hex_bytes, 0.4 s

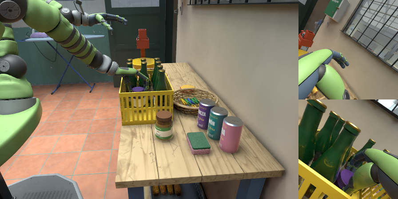R -69 376 861, 33 94 6, 92 -33 19, 62, tips 14 3 146, 23 80 144, 6 80 144. L -157 88 1038, 88 35 -32, -39 15 -91, 118, tips 15 27 141, 23 -110 144, 6 -110 144. Camera 485, -1 44 90, 100 2 0

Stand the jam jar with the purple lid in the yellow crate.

7FA7C78A18008008009B3800800800800800800800800800800800800800800800000800800800800800800800800800
